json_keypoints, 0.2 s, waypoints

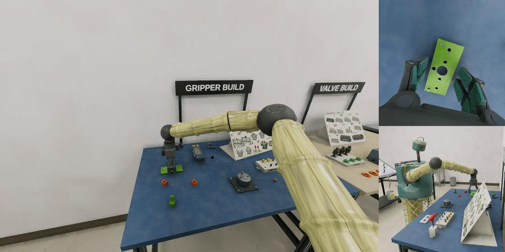R 761 88 31, -1 -1 -100, -98 -17 1, 70. Base. Camera 143 -3 559, 92 -3 -39, -3 -100 0
{"arm": {"points": [762.1, 88.8, 151.1, 805.4, 95.4, 30.8, 717.2, 79.8, 31.5]}, "base": [0.0, 0.0, 0.000]}

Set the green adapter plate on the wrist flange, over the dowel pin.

{"arm": {"points": [761.2, 88.6, 140.9, 804.6, 95.2, 20.5, 716.4, 79.6, 21.2]}}
